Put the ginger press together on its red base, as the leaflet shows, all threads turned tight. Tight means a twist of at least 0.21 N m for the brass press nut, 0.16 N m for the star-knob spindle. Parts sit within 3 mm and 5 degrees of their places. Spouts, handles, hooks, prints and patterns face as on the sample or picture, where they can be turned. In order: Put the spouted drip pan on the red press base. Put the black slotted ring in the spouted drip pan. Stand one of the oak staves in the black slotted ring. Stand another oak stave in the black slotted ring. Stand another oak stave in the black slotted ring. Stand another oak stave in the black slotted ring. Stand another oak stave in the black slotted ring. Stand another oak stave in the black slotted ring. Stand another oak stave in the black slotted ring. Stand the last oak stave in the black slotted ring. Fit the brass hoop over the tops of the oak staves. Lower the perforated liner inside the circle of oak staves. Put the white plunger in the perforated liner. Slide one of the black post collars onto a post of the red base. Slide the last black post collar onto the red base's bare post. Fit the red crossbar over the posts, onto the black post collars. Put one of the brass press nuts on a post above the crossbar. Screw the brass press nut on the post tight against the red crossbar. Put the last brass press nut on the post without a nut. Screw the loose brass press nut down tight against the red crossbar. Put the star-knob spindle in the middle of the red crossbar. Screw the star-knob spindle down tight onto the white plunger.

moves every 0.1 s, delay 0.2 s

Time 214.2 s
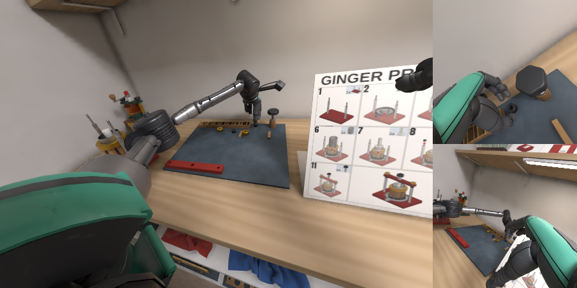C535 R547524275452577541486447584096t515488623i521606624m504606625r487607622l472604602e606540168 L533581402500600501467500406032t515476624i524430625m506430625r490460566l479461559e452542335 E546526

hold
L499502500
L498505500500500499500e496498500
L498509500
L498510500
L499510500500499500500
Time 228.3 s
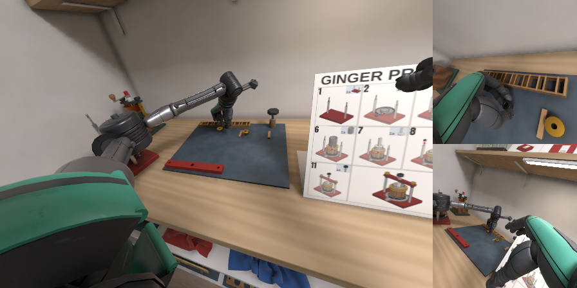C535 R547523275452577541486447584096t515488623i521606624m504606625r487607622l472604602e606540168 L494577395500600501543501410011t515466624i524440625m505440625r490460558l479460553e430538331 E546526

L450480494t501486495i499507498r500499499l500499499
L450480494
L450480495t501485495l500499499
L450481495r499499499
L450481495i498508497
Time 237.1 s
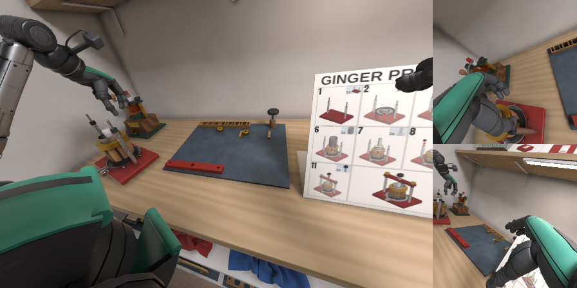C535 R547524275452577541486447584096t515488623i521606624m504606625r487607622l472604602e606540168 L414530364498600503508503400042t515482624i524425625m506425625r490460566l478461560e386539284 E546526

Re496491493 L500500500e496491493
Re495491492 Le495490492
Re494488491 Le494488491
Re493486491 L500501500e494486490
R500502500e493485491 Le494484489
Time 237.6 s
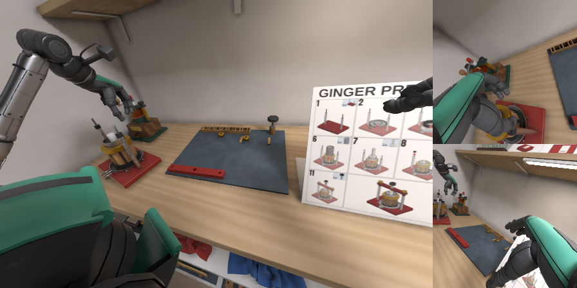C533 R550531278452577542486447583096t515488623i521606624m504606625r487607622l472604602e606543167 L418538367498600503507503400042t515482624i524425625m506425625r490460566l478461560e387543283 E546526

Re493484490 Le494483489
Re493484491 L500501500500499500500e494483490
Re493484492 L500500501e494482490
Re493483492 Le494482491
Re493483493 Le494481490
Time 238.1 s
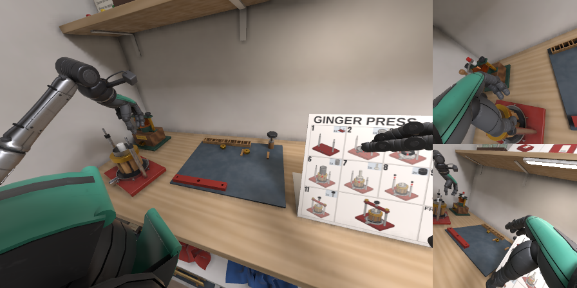C531 R555544282452577542487447584096t515488623i521606624m504606625r487607622l472604602e606548166 L422551372499600503507503400042t515482624i524425625m506425625r490460566l478461560e388547283 E546526

Re493483493 Le495481491
Re494484494 Le495483492
Re495486495 Le496484493
Re496488496 L500500500e497486494
R500499500e497490497 L500499500e497488495
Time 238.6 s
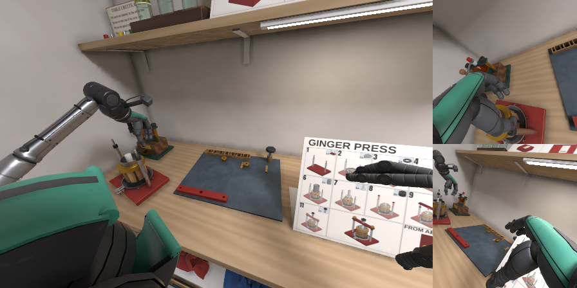C529 R559558285452577542487447584096t515488623i521606624m504606625r487607622l472604602e607552166 L427564376499600503507503400042t515482624i524425625m506425625r490460566l478461560e389550283 E546526

Re497491498 Le498490497
R500499500
Re498495499 L500498500e499495498
hold
hold
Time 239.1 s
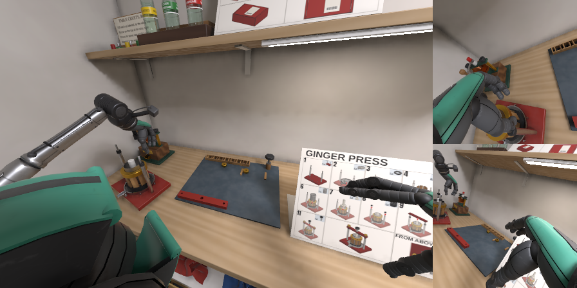C529 R560564287452577542487447584096t515488623i521606624m504606625r487607622l472604602e607555167 L428570378499600503507503400042t515482624i524425625m506425625r490460566l478461560e390552283 E546526

hold
hold
hold
L504503498500501500500
L509508496500502500500
L516515493500504500500
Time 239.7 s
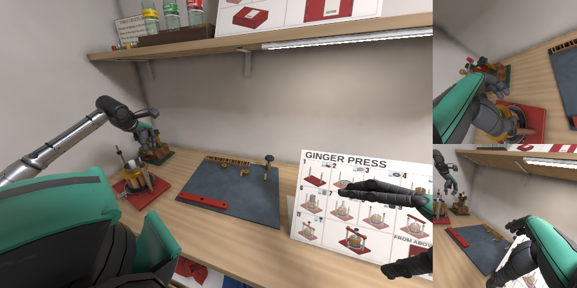C529 R560564287452577542487447584096t515488623i521606624m504606625r487607622l472604602e607555167 L429571378499600503506503400042t515482624i524425625m506425625r490460566l478461560e390552283 E546526

L523521491500505500500
L529527489500506500500
L533530487500508500500e500503497
L536532486499508500500e501503502
L536532486499508500500e500501503
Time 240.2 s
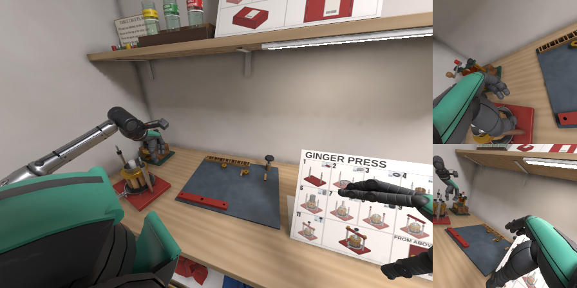C529 R560564287452577542487447584096t515488623i521606624m504606625r487607622l472604602e607555167 L440582373499600503498503400042t515482624i524425625m506425625r490460566l478461560e390553281 E546526

L536532486499508499500e501499506
L535532486500508499500e503499509
L535533486500508499500e503498512
L535533486500508500500e504498516
L534533486499508500500e506499520
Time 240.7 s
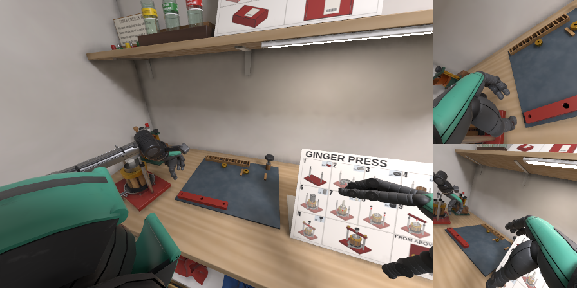C529 R560564287452577542487447584096t515488623i521606624m504606625r487607622l472604602e607555167 L459599365500600502483502402042t515482624i524425625m506425625r490460566l478461560e390552285 E546526

L533531487500508499500e507498521
L527529489500506499500e508500520
L521524491500505500500
L513516495500503500500
L506511497
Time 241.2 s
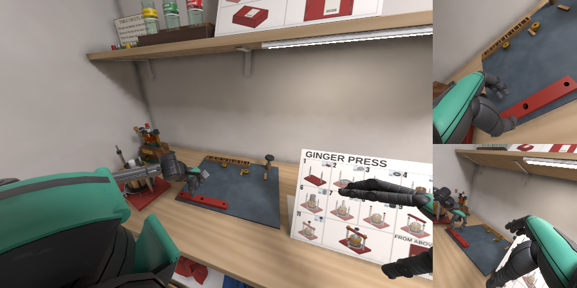C529 R560564287452577542487447584096t515488623i521606624m504606625r487607622l472604602e607555167 L476616358501600500470501405042t515482624i524425625m506425625r490460566l478461560e394551295 E546526

L502505499
hold
L500500500500501500500
hold
hold
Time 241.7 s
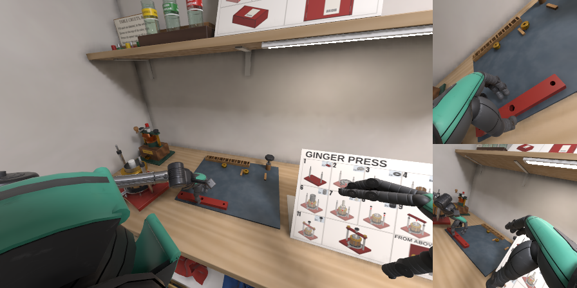C529 R560564287452577542487447584096t515488623i521606624m504606625r487607622l472604602e607555167 L478620357501600500468501405042t515482624i524425625m506425625r490460566l478461560e395551298 E546526

L499502500
L499505499499499499500e501497502
L500510499e502491507
L500512500e503490509
L500511500e504492509
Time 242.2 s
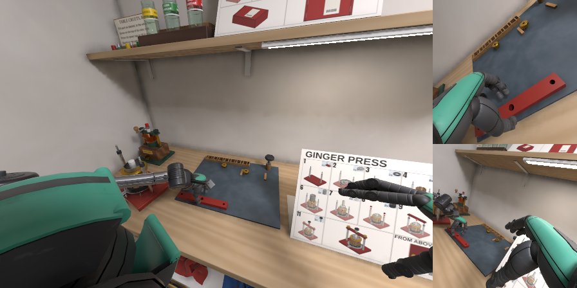C529 R560564287452577542487447584096t515488623i521606624m504606625r487607622l472604602e607555167 L478621357501600500468500405042t515482624i524425625m506425625r490460566l478461560e395549299 E546526

L500508500e502494506
hold
hold
hold
Lt500495500i500504500m500505500
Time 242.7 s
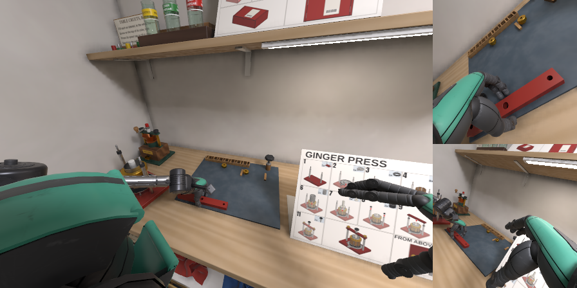C529 R560564287452577542487447584096t515488623i521606624m504606625r487607622l472604602e607555167 L478626357502600499468500405042t515482624i524425625m506425625r490460566l478461560e396547302 E546526

Lt500490500i500510500m500511500
Lt500489500i500511500m500512500
Lt500490500i500511500m500512500
Lt500498500i499501500m500502499
Lt501486496i499504498m500506497r500500498l501500498
Lt502475491i498509496m499510494r500500497
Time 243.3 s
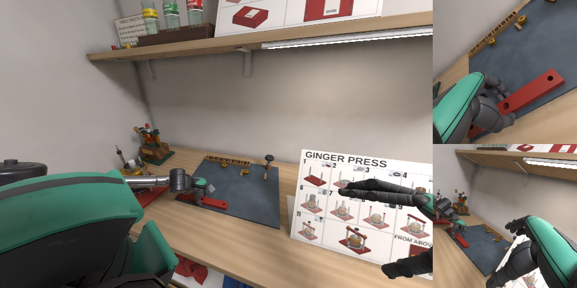C529 R560564287452577542487447584096t515488623i521606624m504606625r487607622l472604602e607555167 L478626357502600499468500405026t515475625i524434626m506434627r490460566l478461560e396547301 E546526

Lt503472490i498512496m499513494l501500497
L500498500t503472490i498515496m499516494r500500497
L500495500r500500497l501500497
L498489501
L494481502r500500497l500500498
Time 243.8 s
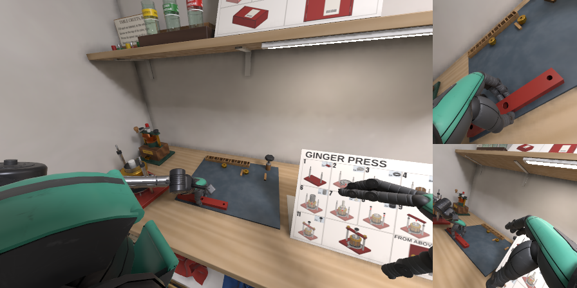C529 R560564287452577542487447584096t515488623i521606624m504606625r487607622l472604602e607555167 L478626356501600499468500405025t515473624i523434625m506434625r490460562l479461556e396547301 E546526

L488473504500501500500l500500498
L482466506500502500500
L476458509500502500500m500514494r500499498l500499498
L472456511500503500500e489497470
L469456511500503500500
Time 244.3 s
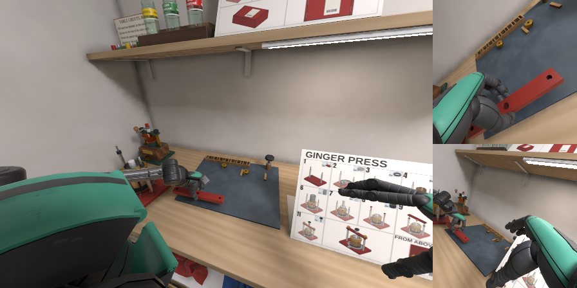C529 R560564287452577542487447584096t515488623i521606624m504606625r487607622l472604602e607555167 L472614359501600499466500406024t516473624i523434625m506434626r490460559l479461553e392545291 E546526

L468457512500503500500t502471490r500499498l500499499
L468457512500503500500
L467457512500503500500e496501484
L466458510500503500500r499498499l500499499e498504488
L465460510500503500500e499503493
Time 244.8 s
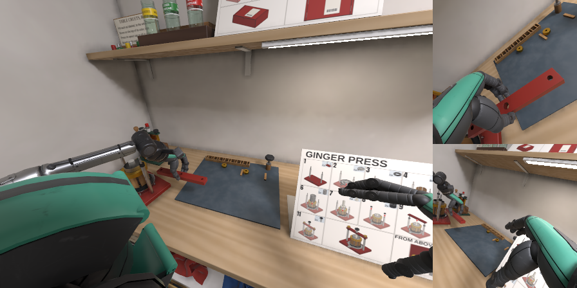C529 R560564287452577542487447584096t515488623i521606624m504606625r487607622l472604602e607555167 L455592366501600499462500408024t516473624i524434625m507434626r490459556l478459551e389543279 E546526

L463463509500504500500
L461465510500505500500
L458472510500506501500
L456477511500506501500
L454483513500506500500e501504505
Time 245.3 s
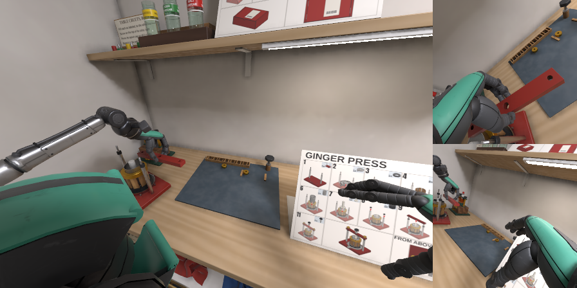C529 R561564287452577542487447584096t515488623i521606624m504606625r487607622l472604602e607555167 L435574372501600499455500410024t516473624i524434625m507434626r490457556l478458551e388545277 E546526

L453488514501506500500e502504510
L453493515501505501500e502502511
L455496514500505501500e503500514
L463500512500504501500
L472504510
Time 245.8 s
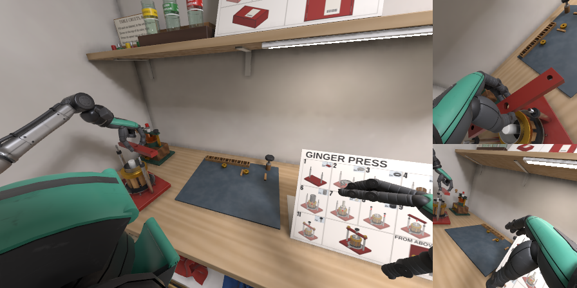C529 R561564287452577542487447584096t515488623i521606624m504606625r487607622l472604602e607555167 L411569379500600500447500415024t516473624i524434625m507434626r490457556l478458551e389546282 E546526

L483502507501501501500
L492503503
L498501500
L500499499
hold
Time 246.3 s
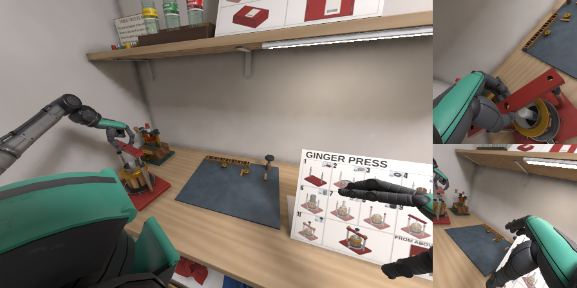C529 R560564287452577542487447584096t515488623i521606624m504606625r487607622l472604602e607555166 L399571383499600500444500417024t516473624i524434625m507434626r490457556l478458551e390546285 E546526

hold
hold
hold
L501496498
hold
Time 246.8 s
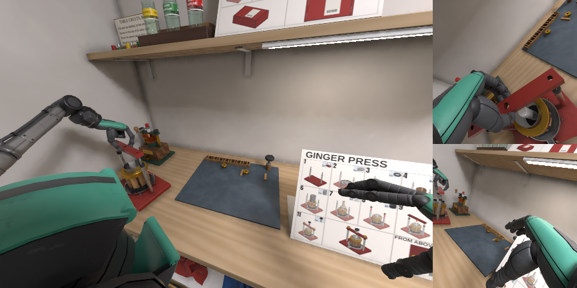C529 R560564287452577542487447584096t515488623i521606624m504606625r487607622l472604602e607555167 L399571384499600500444499417024t516473624i524434625m507434626r490457556l478458551e390546285 E546526

hold
hold
L501498499
L501499499
L501500499499501501500t502471489i499513496m499515493
L501501499
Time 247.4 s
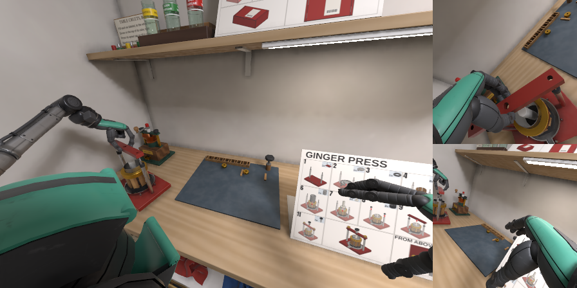C529 R560564287452577542487447584096t515488623i521606624m504606625r487607622l472604602e607555167 L399572383499600500444499417024t516473624i524434625m507434626r490457556l478458551e390546285 E546526

L501502500
L500501500
L500503499
L501502499
L501501499
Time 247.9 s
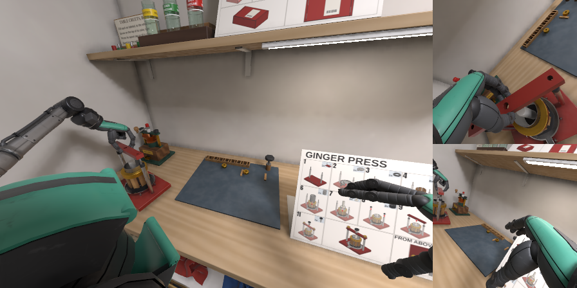C529 R560564287452577542487447584096t515488623i521606624m504606625r487607622l472604602e607555167 L399573384498600499443498418024t515473624i525434625m507434626r490457556l478458551e390546285 E546526

hold
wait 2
L501497499
L501495499
L502491499
L502488499
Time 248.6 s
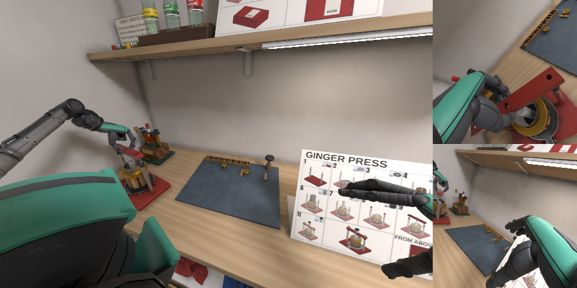C529 R560564287452577542487447584096t515488623i521606624m504606625r487607622l472604602e607555167 L399574383498600499443498418024t515473624i525434625m507434626r490457556l478458551e390546285 E546526

L502488499
L502490499
L502492499
hold
hold
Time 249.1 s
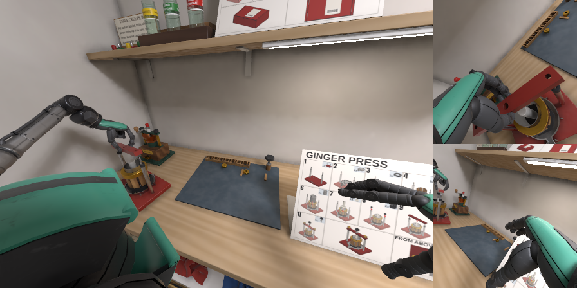C529 R560564287452577542487447584096t515488623i521606624m504606625r487607622l472604602e607555166 L399571383498600499443498418024t515473624i525434625m507434626r490457556l478458551e390545286 E546526

hold
L502497498502499501500
L502498498504499503500t504471489
L502500498506499504500
L502501498506499504500
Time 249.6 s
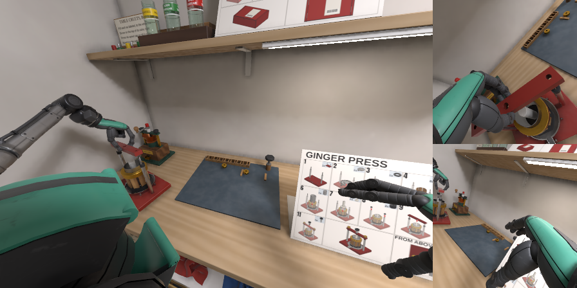C529 R560564287452577542487447584096t515488623i521606624m504606625r487607622l472604602e607555166 L399571383497600501444499417024t515473624i525434625m507434626r490457556l478458551e390545284 E546526

L501502498505499503500
L501501498
L501503499
L501504499
L501504499
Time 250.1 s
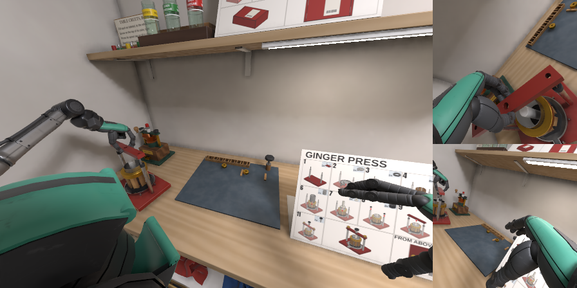C529 R560564287452577542487447584096t515488623i521606624m504606625r487607622l472604602e607555167 L400573384492599509445503417024t516473624i525434625m507434626r490457556l478458551e389547280 E546526

L501502499
hold
L501499498500500501500
hold
hold
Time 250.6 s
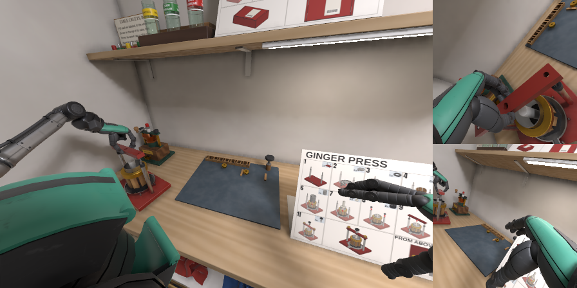C529 R560564287452577542487447584096t515488623i521606624m504606625r487607622l472604602e607555167 L400574384492599508445503416024t515473624i525434625m507434626r490457556l478458551e389547280 E546526

L501497498
L501495498
L501491499
L502487499
L501488499
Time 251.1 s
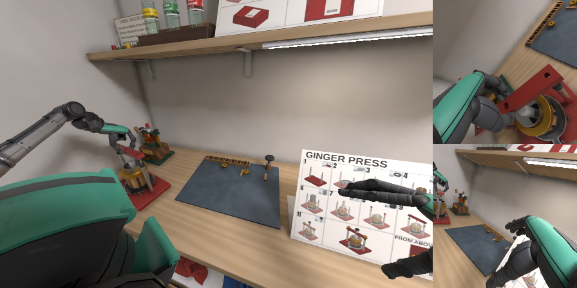C529 R560564287452577542487447584096t515488623i521606624m504606625r487607622l472604602e607555166 L400574383492599508445502417024t516473624i525434625m507434626r490457556l478458551e389547280 E546526

L501491498
hold
hold
L500497499
hold
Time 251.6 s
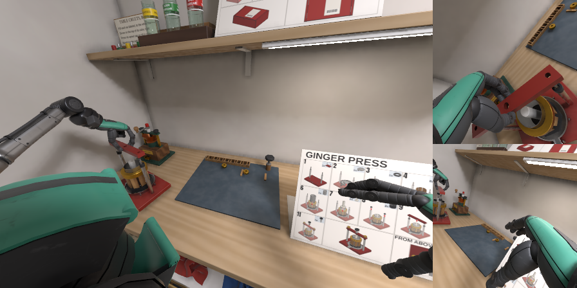C529 R560564287452577542487447584096t515488623i521606624m504606625r487607622l472604602e607555167 L400571383492599508445502417024t517473624i525434625m507434625r490457556l478458551e389546280 E546526

hold
L500498499501500501500
L500499499
L500501499502501502500
L500502499
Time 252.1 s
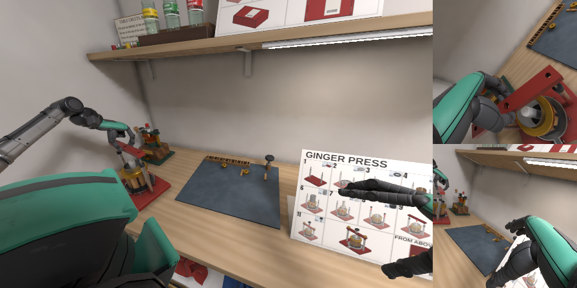C529 R560564287452577542487447584096t515488623i521606624m504606625r487607622l472604602e607555167 L400571383491599509445502417024t517473624i525434625m507434625r490457556l478458551e389546280 E546526

L500502499501500501500
L501502499
L500503499
L500505499
hold
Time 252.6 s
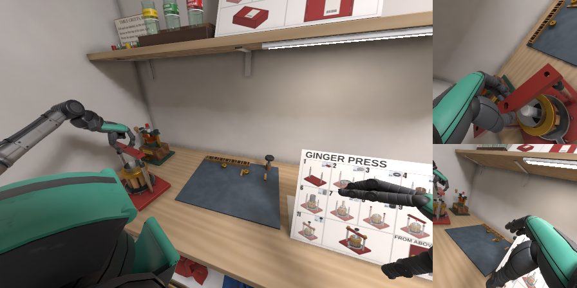C529 R560564287452577542487447584096t515488623i521606624m504606625r487607622l472604602e607555167 L399572384489599511445503417024t516473624i525434625m507434625r490457556l478458551e389547279 E546526

L499506500
L499506500
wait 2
L499504500
L499502500
L499498500
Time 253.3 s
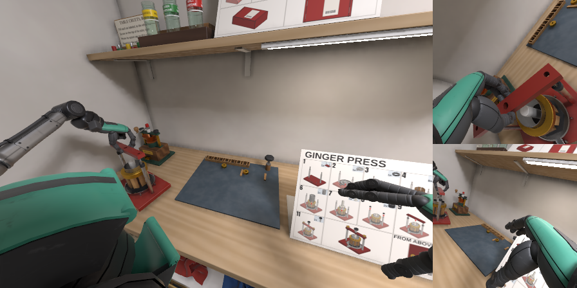C529 R560564287452577542487447584096t515488623i521606624m504606625r487607622l472604602e607555167 L399573384489599511445503417024t516473624i525434625m507434625r490457556l478458551e388547280 E546526

L499494500
L499493500
L500492499
L501493498
hold
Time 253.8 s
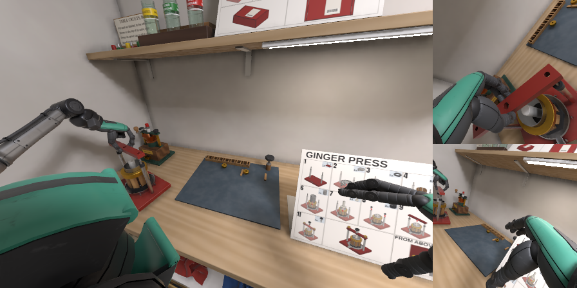C529 R560564287452577542487447584096t515488623i521606624m504606625r487607622l472604602e607555166 L399571383489599510445503417024t517473624i525434625m507434625r490457556l478458551e389546279 E546526

hold
hold
L501498500499501500500
L501499500499502500500
L501500500498503499500
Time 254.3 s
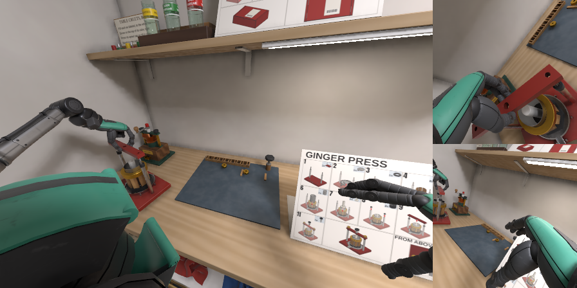C529 R560564287452577542487447584096t515488623i521606624m504606625r487607622l472604602e607555167 L399571383489599510444502417024t517473624i525434625m507434625r490457556l478458551e389546280 E546526

L501502500498503499500
L500502500
L501502499499501500500
L501501499
L501501499500500500500
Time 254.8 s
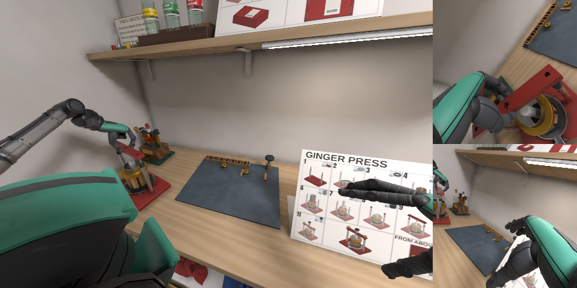C529 R560564287452577542487447584096t515488623i521606624m504606625r487607622l472604602e607555166 L399573384491599507441500419024t517473624i525434625m507434625r490457556l478458551e389546281 E546526

L500500499
L500499499t501471489m498514494
hold
L501497499
hold
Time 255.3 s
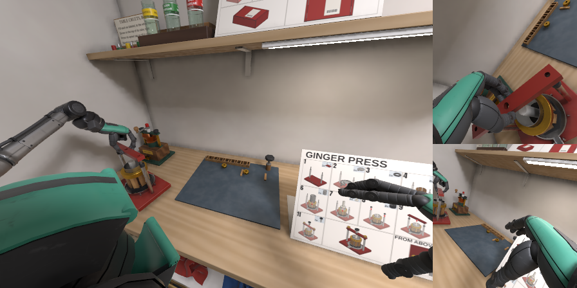C529 R560564287452577542487447584096t515488623i521606624m504606625r487607622l472604602e607555167 L399575384491599507441500419024t516473624i524434625m506434625r490457556l478458551e389546281 E546526

hold
L500499499
L501502498
L501505498
L501507498499500499500
L500507499
L500505499
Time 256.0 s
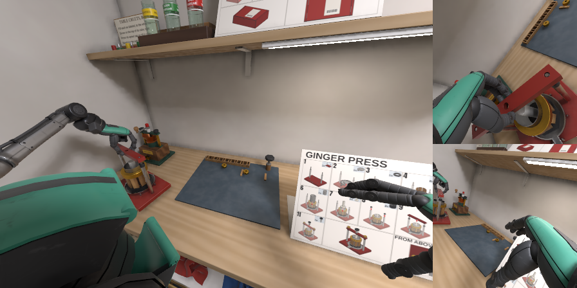C529 R560564287452577542487447584096t515488623i521606624m504606625r487607622l472604602e607555167 L400577383491599507441500419024t516473624i524434625m505434625r490457556l478458551e389547281 E546526

L501503499
L501502499t501478493i498510497m500510496
Lt500492498i499503499m500504499
L500500499t500501500i500499500m500499500
Lt500501500i501499500m500499500
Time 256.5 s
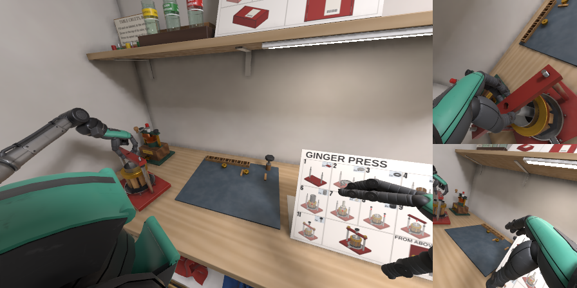C529 R560564287452577542487447584096t515488623i521606624m504606625r487607622l472604602e607555167 L400580383492599507441500419025t516473624i524434625m506434625r490457556l478458551e389548281 E546526

Lt500501500i501498500m500498500
Lt500502500i500498500m500498500
Lt500505500i500495500m500494500r500501501l500501501
Lt500505500i499495500r500501502
Lt500503500i499497500r500502506l500501504
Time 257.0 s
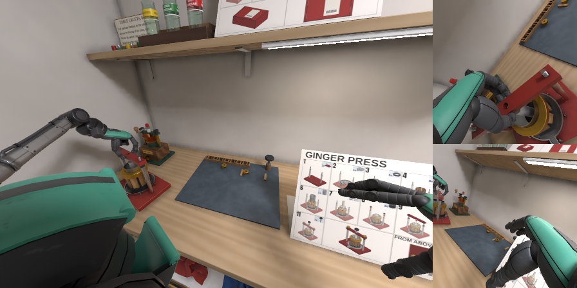C529 R560564287452577542487447584096t515488623i521606624m504606625r487607622l472604602e607555167 L399580383492599506441500419031t516476624i525431626m506431626r490457556l478458551e389548281 E546526

Lt499501500r500501504l501503505
L500499500m501500500r501503505l501501506
L500497500r501502504l501500503
L502494500t500501500i500498500m501498500r500501503l501499503
L507490499m500498500
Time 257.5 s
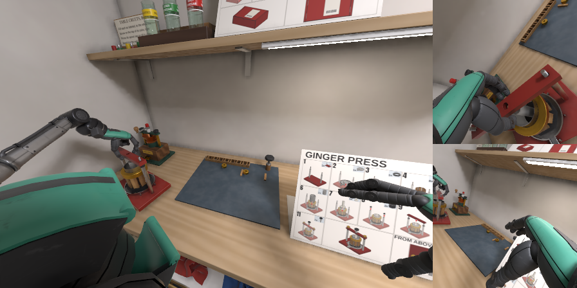C529 R560564287452577542487447584096t515488623i521606624m504606625r487607622l472604602e607555167 L399580383492599506441500419039t515480624i524427626m506426626r490460562l478461557e389547281 E546526

L514488498r500499501e500499501
L525487497t500501500r500499501l500501501e500499501
L535487497499500499500r500499501e500497501
L544490498e501497505
L550494499499499499500r500500501
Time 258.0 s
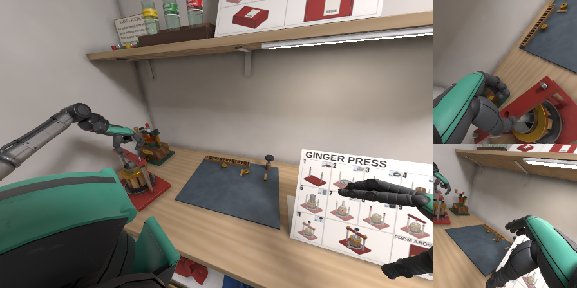C529 R560564287452577542487447584096t515488623i521606624m504606625r487607622l472604602e607555167 L408575382492599506441500419042t515481624i524425626m506425626r490460565l479461559e389546281 E546526

L552500501499499498500
L551505502
L549513505499500499500
L549517507499500499500
L549520509
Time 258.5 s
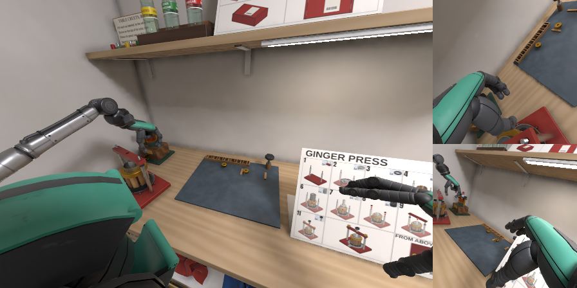C529 R560563287452577542487447584096t515488623i521606624m504606625r487607622l472604602e607554167 L433574382494600505442500419042t515482624i524425626m506425626r490460566l479461560e390543287 E546526

L549520509500500499500
L549521509e511499527
L548521509500499499500e515500531
L548520509
L548521508500500499500
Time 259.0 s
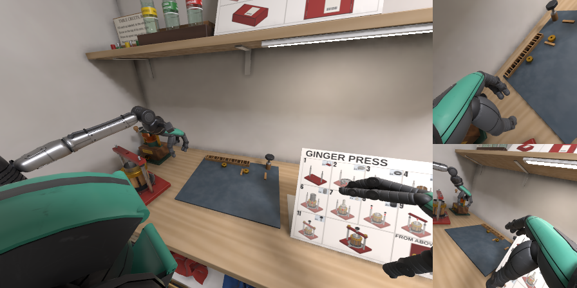C529 R560563287452577542487447584096t515488623i521606624m504606625r487607622l472604602e607554167 L460585387496600503442500419042t515482624i524425626m506425626r490460566l479461560e396542302 E546526

L549521508499500499500
L549521509
L549521509500499499500
L549520508
L548520508500500499500
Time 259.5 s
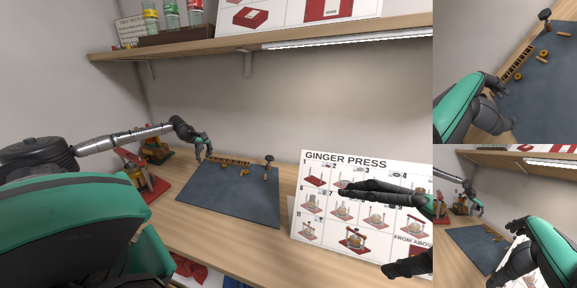C529 R560564287452577542487447584096t515488623i521606624m504606625r487607622l472604602e607555167 L486597391497600501442499419042t515482624i524425626m506425626r490460566l479461560e409541319 E546526

L548520508500500499500
L549520509
L549520509500500499500
L547520508
L544520507501499499500e540505515
